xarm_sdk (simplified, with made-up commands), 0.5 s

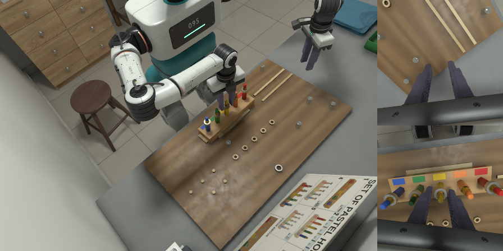R 354 -38 125, 0 0 -100, 21 98 0, 34. L 453 300 174, 0 0 -100, -90 45 0, 36. Base. Camera 809 -448 970, -48 24 -84, 62 77 -14
right.set_servo_cartesian([353.8, -37.8, 125.3, 179.9, 0.0, 168.0])
right.set_gripper_position(228)
left.set_servo_cartesian([452.8, 300.4, 173.9, -179.8, -0.2, -116.5])
left.set_gripper_position(237)
base.move(0.0, 0.0, 0.0)

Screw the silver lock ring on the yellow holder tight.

right.set_servo_cartesian([353.6, -38.0, 125.3, 180.0, 0.0, 222.5])
left.set_servo_cartesian([452.8, 300.4, 173.8, -179.8, -0.2, -116.5])
